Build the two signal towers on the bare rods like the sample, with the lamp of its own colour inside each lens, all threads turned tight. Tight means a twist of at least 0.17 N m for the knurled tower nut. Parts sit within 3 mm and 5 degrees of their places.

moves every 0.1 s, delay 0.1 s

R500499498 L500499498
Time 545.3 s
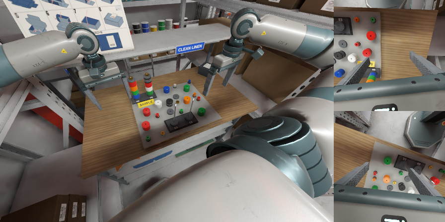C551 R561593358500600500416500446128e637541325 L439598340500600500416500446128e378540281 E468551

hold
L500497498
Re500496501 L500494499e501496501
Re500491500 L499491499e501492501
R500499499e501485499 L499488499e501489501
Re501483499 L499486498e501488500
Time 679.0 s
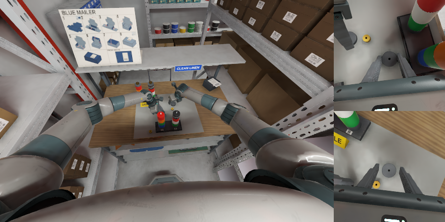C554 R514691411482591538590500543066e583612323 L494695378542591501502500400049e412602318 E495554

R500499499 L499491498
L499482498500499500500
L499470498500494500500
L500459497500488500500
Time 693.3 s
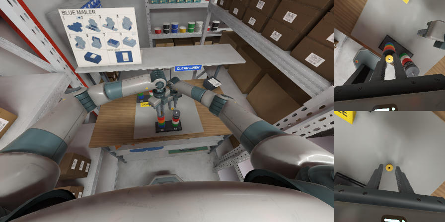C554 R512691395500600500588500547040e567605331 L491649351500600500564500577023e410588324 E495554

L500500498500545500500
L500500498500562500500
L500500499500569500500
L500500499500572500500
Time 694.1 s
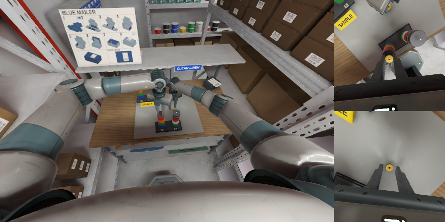C554 R512691395500600500588500547040e567605331 L490649352500600500590500457023e409580327 E495554

L500500498500573500500
L500500498500573500500
L500500498500573500500
L500500498500573500500
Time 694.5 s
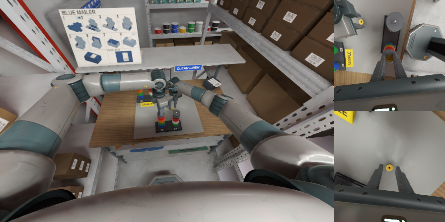C554 R512691395500600500588500547040e567605331 L490649352500600500530500404023e409575328 E495554

L500500498500573500500
L500500498500573500500
L500500498500573500500
L500500498500573500500
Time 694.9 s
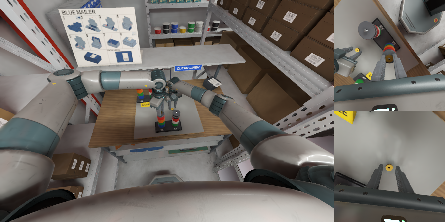C554 R512691395500600500588500547040e567605331 L490649352500600500441500420023e409570329 E495554

L500500498500573500500
L500500498500573500500e503487503
L500500498500573500500
L500500498500573500500
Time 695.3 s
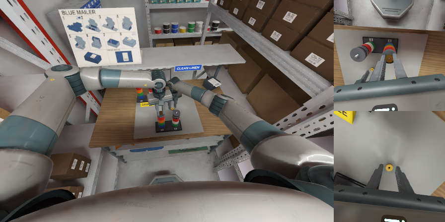C554 R512691395500600500588500547040e567605331 L490649352500600500401500490023e410565330 E495554

L500500498500573500500
L500500498500573500500
L500500498500569500500
L500500498500550500500
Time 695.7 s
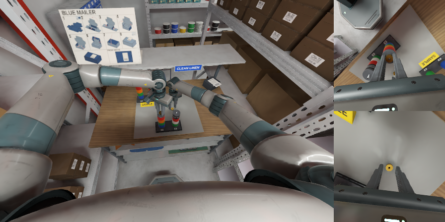C554 R512691394500600500588500547040e567605331 L490650352500600500419500558023e410563330 E495554

L500500498500528500500
hold
hold
hold
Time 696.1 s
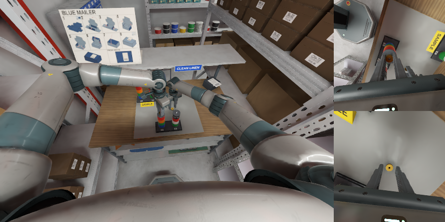C554 R512691394500600500588500547040e567605331 L491650352500600500443500582023e411562330 E495554

hold
L500500498500500500511
hold
hold
hold
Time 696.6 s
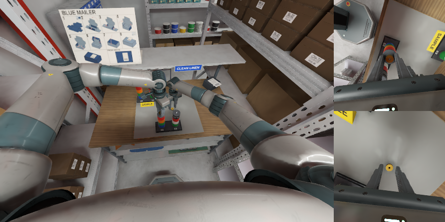C554 R512691394500600500588500547040e567605331 L491650351500600500444500583034e411562330 E495554

L500498499500487500500
L500499499500465500500
L500499499500445500500
L499499499500434500500
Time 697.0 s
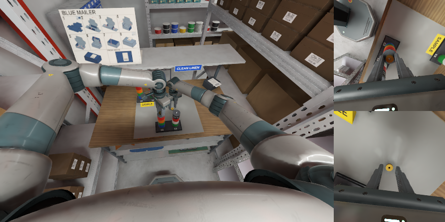C554 R512691395500600500588500547040e567605331 L491650351500600500427500569034e410563330 E495554

L500499499500430500500
L500499499500429500500
L500499499500428500500
L500499499500428500500
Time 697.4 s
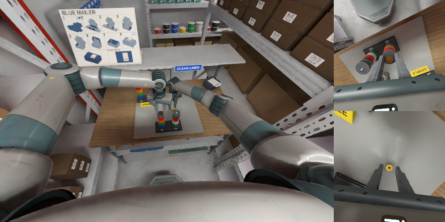C554 R512691395500600500588500547040e567605331 L491650351500600500400500497034e410566330 E495554

L500500499500428500500e499510498
L500499499500428500500
L500499499500428500500
L500499499500428500500
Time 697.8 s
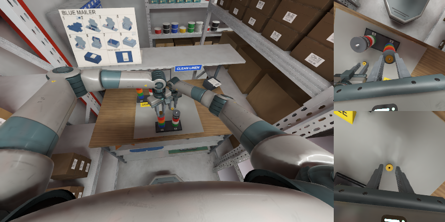C554 R512691395500600500588500547040e567605331 L491650352500600500435500424034e409569329 E495554

L500499498500428500500
L500499498500428500500
L500499498500428500500
L500500499500428500500
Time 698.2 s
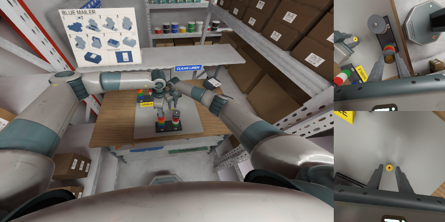C554 R512691395500600500588500547040e567605331 L490649351500600500511500401034e409574328 E495554

L500499499501428501500
L500499499500428501500
L500499499500428500500
L500499499500428500500
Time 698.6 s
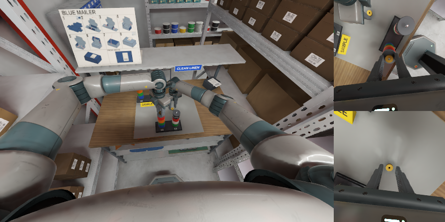C554 R512691395500600500588500547040e567605331 L490649351500600500580500440034e409579327 E495554

L500500498500428500500e502514496
L500499499501428500500
L500500499501428500500
L500499499500428500500
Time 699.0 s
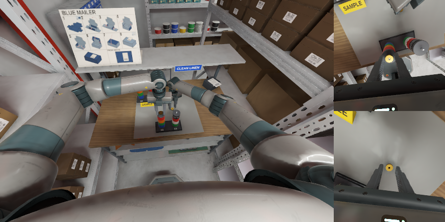C554 R512691395500600500588500547040e567605331 L491650351500600500600500508034e410583325 E495554

L500499498500428500500
L500499499500428500500
L500500498500436500500
L500499499500449500500
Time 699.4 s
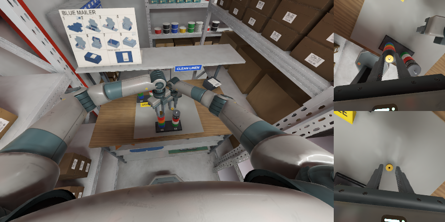C554 R512691395500600500588500547040e567605331 L491650351500600500562500579034e410589323 E495554

L500499499500466501500
L500499499
hold
L500500499500498500500
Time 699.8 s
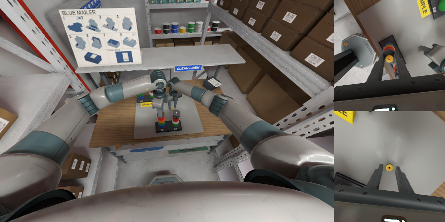C554 R512691395500600500588500547040e567605331 L491650351500600500519500598034e412593322 E495554

L500499499
L500499499500500500481
hold
hold
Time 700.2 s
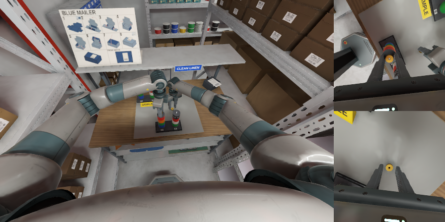C554 R512691395500600500588500547040e567605331 L491650352500600500518500598022e412593322 E495554

hold
L500499498500504500500
L500499498500522500490
L500499498500543500500
L500499498500560500500
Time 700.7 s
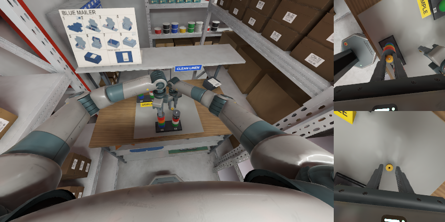C554 R512691395500600500588500547040e567605331 L491650351500600500530500595022e411591323 E495554

L500499499500567500500
L500499499500569500500
L500499499500569500500
L500499499500569500500
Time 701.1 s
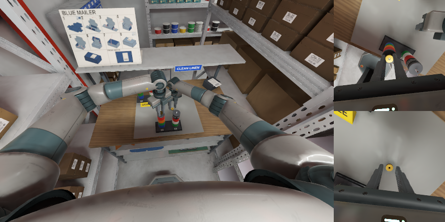C554 R512691395500600500588500547040e567605331 L491650351500600500587500549022e410585325 E495554

L500499499500570500500
L500499499500570500500
L500499499500570500500
L500498499500570500500
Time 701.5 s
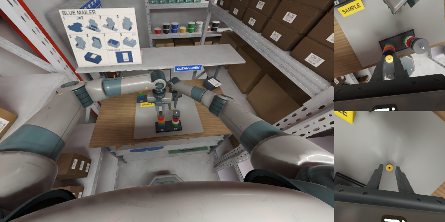C554 R512691395500600500588500547040e567605331 L491650352500600500598500482022e410581326 E495554

L500498499500570500500
L500498499500570500500
L501498499500570500500
L501498499500570500500
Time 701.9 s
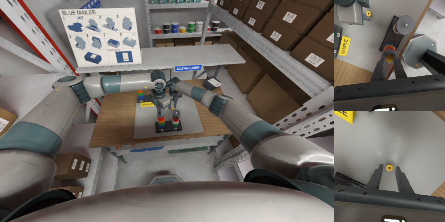C554 R512691395500600500588500547040e567605331 L490650351500600500556500417022e409576327 E495554

L501498498500570500500
L501498498500570500500e502485504
L501498498500570500500
L501498498500570500500
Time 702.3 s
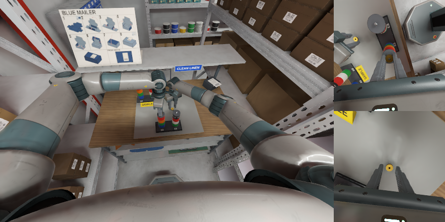C554 R512691394500600500588500547040e567605331 L491650351500600500470500405022e410570329 E495554

L501498498500570500500
L501498498500570500500
L500498498500570500500
L500498498500569500500
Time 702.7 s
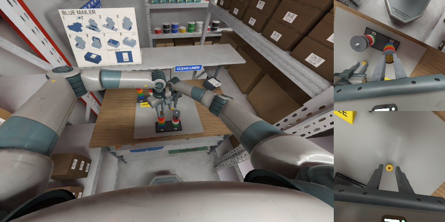C554 R512691394500600500588500547040e567605331 L491650351500600500416500446022e410568329 E495554

L500498498500569500500
L500498498500570500500
L500498498500570500500
L500498498500570500500
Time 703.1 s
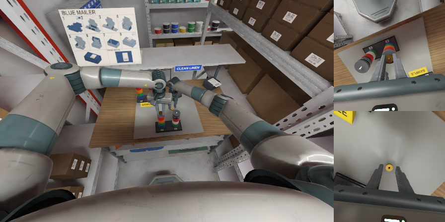C554 R512691394500600500588500547040e567605331 L490650351500600500402500522022e410565330 E495554

L500498498500566500500
L500498498500548500500
hold
hold
